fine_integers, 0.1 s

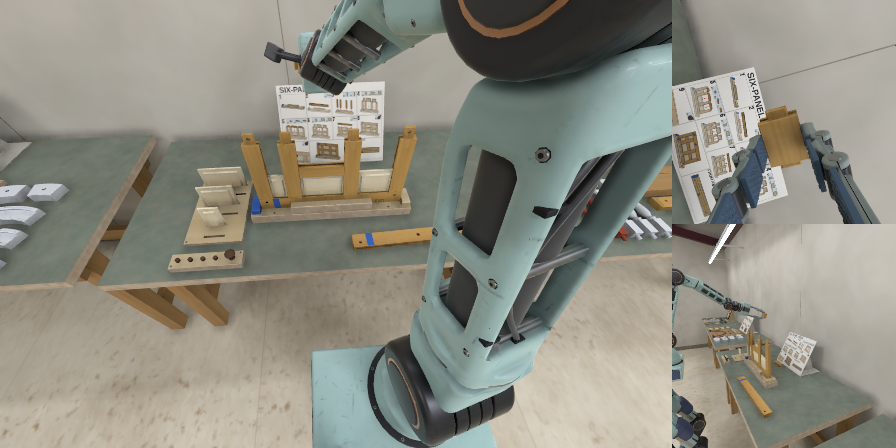R 681 142 467, 93 12 -35, 35 2 94, 39. Base. Camera -6 129 728, 61 -5 -79, -8 -100 0
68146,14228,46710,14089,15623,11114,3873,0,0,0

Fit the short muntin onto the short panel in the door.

66010,19104,45210,13216,14608,11428,2809,-1,-24,0
